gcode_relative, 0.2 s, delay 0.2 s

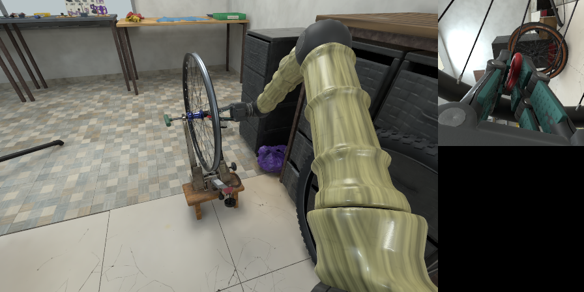R 814 -467 617, 27 96 -1, -35 9 -93, 12. Base. Head -33 36. Camera 124 -49 1040, 68 -44 -59, -54 -84 0

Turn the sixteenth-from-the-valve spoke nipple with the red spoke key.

G91 G1 X-1.2 Y-1.2 Z0.7 A0.0 B0.0 C0.0 S6.4
